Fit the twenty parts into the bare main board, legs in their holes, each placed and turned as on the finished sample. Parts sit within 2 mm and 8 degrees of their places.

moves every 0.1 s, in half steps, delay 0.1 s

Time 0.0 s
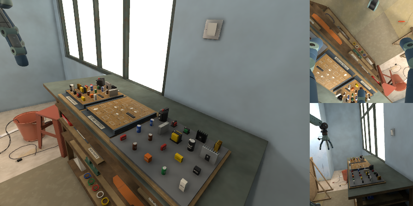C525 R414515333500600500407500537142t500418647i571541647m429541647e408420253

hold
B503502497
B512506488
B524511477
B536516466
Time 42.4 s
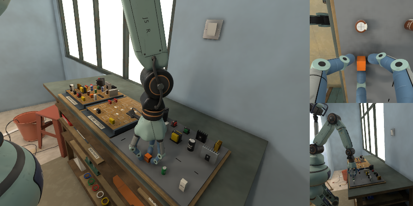C525 R501588340499600500596501528029t500478646i519511646m480511646e468445331

hold
Rt500503501i497498501
Rt500504500i496498500m503498500
Rt500505500i496497500m504498500
Rt500501500i500499500
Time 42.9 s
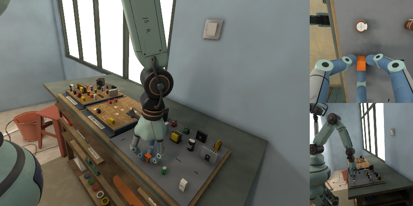C525 R501588340499600500596501528019t500483647i515509647m484509647e468445331

Rt500503498i496497497m503498498
R500496500i495497497m503498498
R500486500
R497470505500496500500
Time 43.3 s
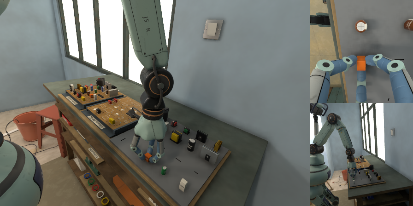C525 R501587340499600500596501528018t500483646i514508646m485509646e468444331

R488454518500486500500
R479450536500472500500
R466464559500452500500
R454484577500438500500
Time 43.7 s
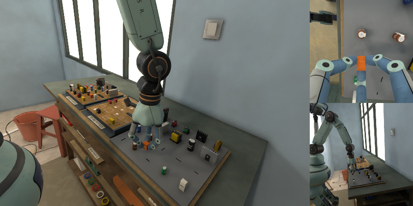C525 R498577346500600500591500542018t500483646i514508646m485509646e460439330

R447494592499426502500
R443500597501422503500
R443500601501420503500
R441500600502420501500
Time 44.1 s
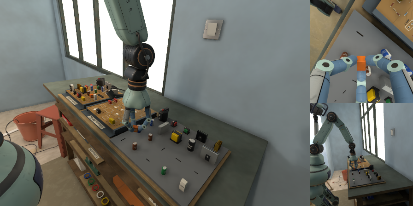C525 R486576366499600499554501584018t500483646i514508646m485509646e453437339

R441502600502420501500
R444504595501424503500
R450508587501432503500
R457516572502444501500
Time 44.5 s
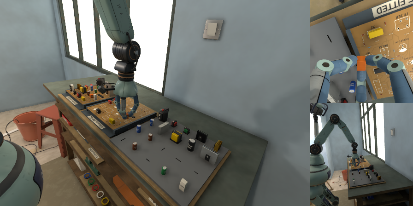C525 R473577387499600498498502600018t500483646i514508646m485509646e447440349

R471524548502460501500
R484524528502476501500
R494514513
hold
